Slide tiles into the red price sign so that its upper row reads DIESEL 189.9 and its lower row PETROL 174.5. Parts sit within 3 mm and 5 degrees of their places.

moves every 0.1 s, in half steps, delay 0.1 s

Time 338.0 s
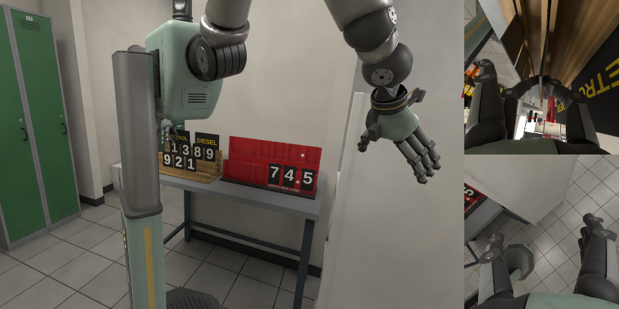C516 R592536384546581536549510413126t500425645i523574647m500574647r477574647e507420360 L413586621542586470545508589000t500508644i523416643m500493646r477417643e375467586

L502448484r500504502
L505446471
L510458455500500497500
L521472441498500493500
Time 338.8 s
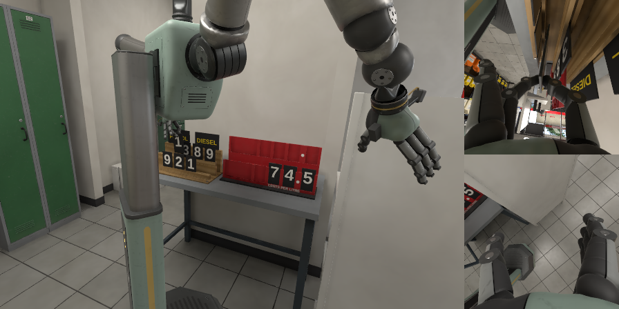C516 R592536384546581536549510413126t500425645i523574647m500574647r477574647e507420360 L424573603550580467546507589000t500508644i523416643m500493646r477422645e367458575

L591494452489500476500e495534503
L595494457490500477500e501536511
L597494462494500482500e502532514
L597492462494500488500e510532520
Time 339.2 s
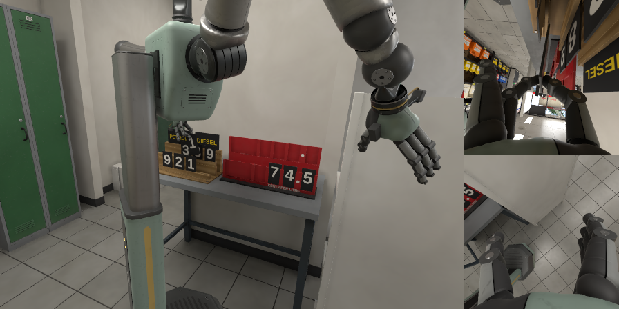C516 R592536384546581536549510413126t500425645i523574647m500574647r477574647e506420360 L445572592563568461547506588000t500508644i523416643m500493646r477422645e365465575

L598492463495500491500
L598494463496500492500
L598494463498500493500
L599492461498500493500
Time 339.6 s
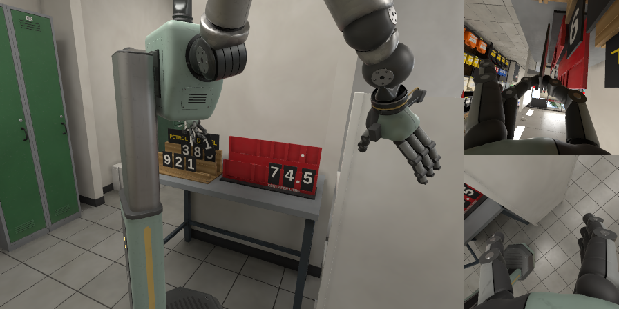C516 R592536384546581536549510413126t500425645i523574647m500574647r477574647e507420360 L467570584567562459548506588000t500508644i523416643m500493646r477422645e369471581

L599492461498500493500
L597492462
L597490462502500501500
L598490460503498505500
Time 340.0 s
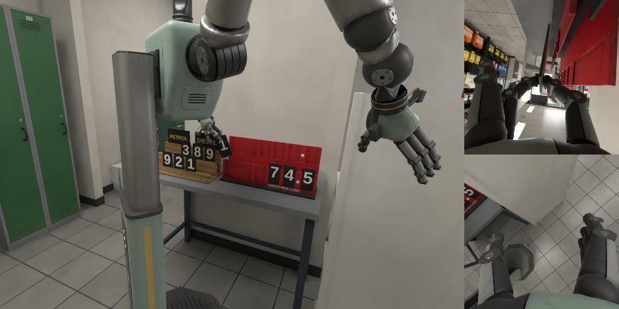C516 R592536384546581536549510413126t500425645i523574647m500574647r477574647e507420360 L490568575569559458548506587000t500508644i523416643m500493646r477422645e378478590

L597492457505498509500
L597490457506500512500
L597490457506500512500
L597494462505500509500
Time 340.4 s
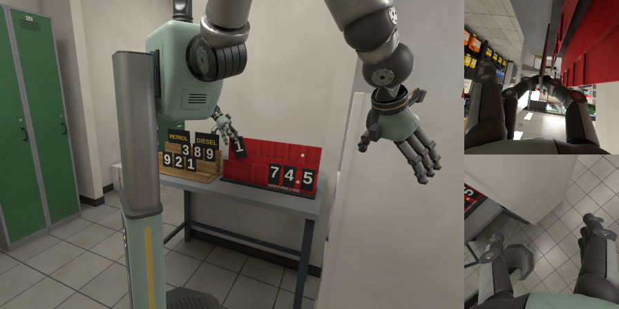C516 R592536384546581536549510413126t500425645i523574647m500574647r477574647e507420360 L512567566564565460547507588000t500508644i523416643m500493646r477422645e394485600

L592498468503500505500e603522531
L580504479
L563508491
L543512501
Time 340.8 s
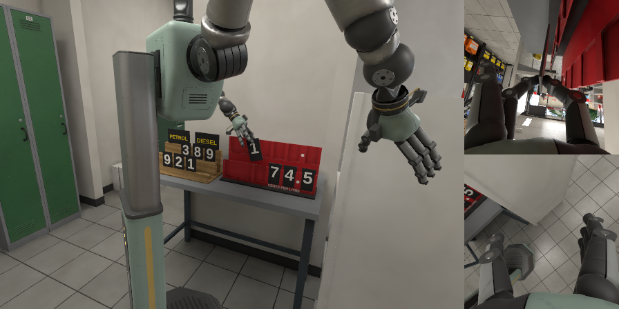C516 R592536384546581536549510413126t500425645i523574647m500574647r477574647e506420360 L531567560562568461547507588000t500508644i523416643m500493646r477422645e416490607

L524514509
L510510510
L502504504
hold
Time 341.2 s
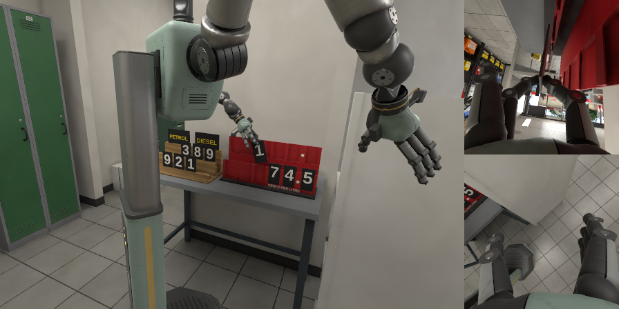C516 R592536384546581536549510413126t500425645i523574647m500574647r477574647e506420360 L536570562562568461547507588000t500508644i523416643m500493646r477422645e423493607

hold
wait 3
L496498502
hold
hold
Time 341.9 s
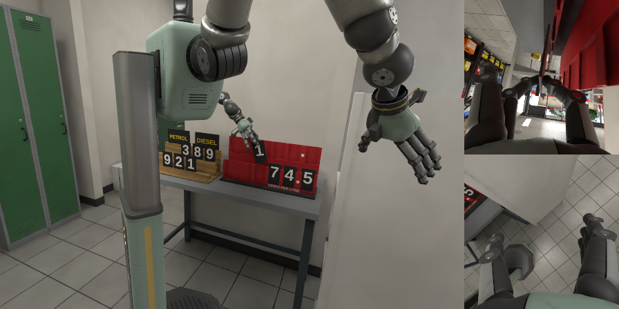C516 R592536384546581536549510413126t500425645i523574647m500574647r477574647e506420360 L536570562562568461547507588000t500508644i523416643m500493646r477422645e423493607

hold
L502510507498500499500
L506522515
L506522518498500499500
L502516517
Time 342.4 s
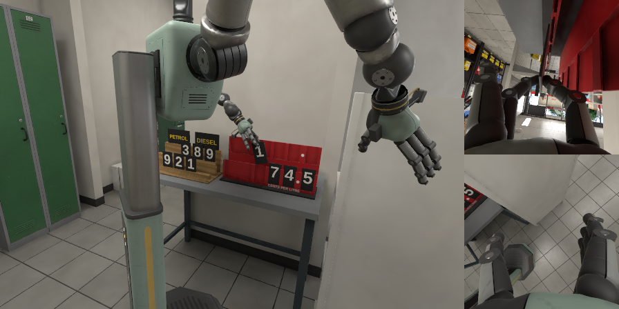C516 R592536384546581536549510413126t500425645i523574647m500574647r477574647e506420360 L537572563562568461547508588000t500508644i523416643m500493646r477422645e424494607

L493508512502500507500
L491502505508500516500
L507498495511500524500
L523500490512500530500
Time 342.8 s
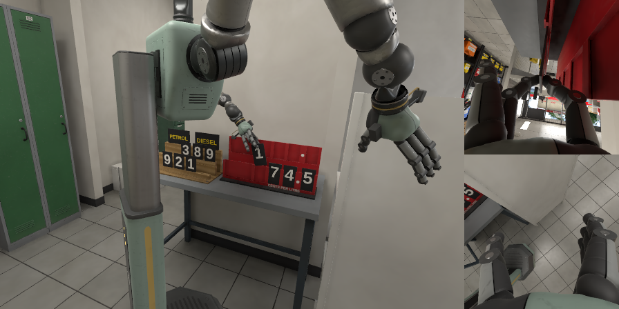C516 R592536384546581536549510413126t500425645i523574647m500574647r477574647e506420360 L537575566558572462547509588000t500508644i523416643m500493646r477422645e426494608

L527510488512500527500
L521524489509500517500e571496495
L513548490505500509500
L505564494
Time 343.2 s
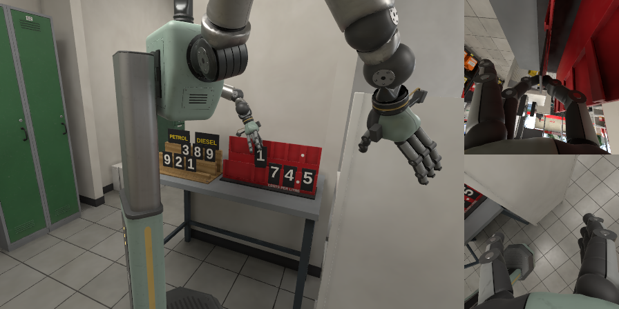C516 R592536384546581536549510413126t500425645i523574647m500574647r477574647e507420360 L542578564544584468545510589000t500508644i523416643m500493646r477422645e442493607

L498570496500500500500
L498566499
L498552499
L498530499
